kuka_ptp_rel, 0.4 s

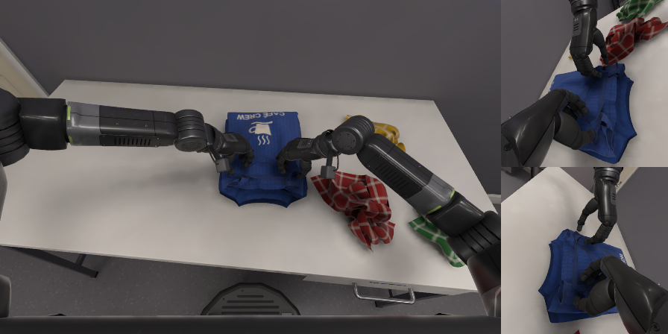R joints 37 39 -47 101 65 -64 -21, 446 -123 913, 0 0 -100, 46 89 0, 32, tips 16 23 125, 21 71 126, 4 71 125, -12 71 122, -28 73 109. L joints 86 32 -113 99 65 -31 26, 459 34 923, 0 0 -100, -57 82 0, 32, tips 15 -24 124, 21 -71 125, 4 -70 125, -12 -71 122, -28 -73 109. Torso joints 391. Base. Head 0 54. Camera 65 -1 1473, 58 0 -81, 0 -100 0

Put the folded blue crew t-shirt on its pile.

R: PTP_REL {A1 -1.01, A2 -0.68, A3 -0.55, A4 -1.86, A5 -0.57, A6 1.69, A7 -1.45}
R: GRIP(31.9)
L: PTP_REL {A1 -2.13, A2 -0.60, A3 -0.05, A4 -1.53, A5 -1.90, A6 0.97, A7 0.35}
L: GRIP(31.7)
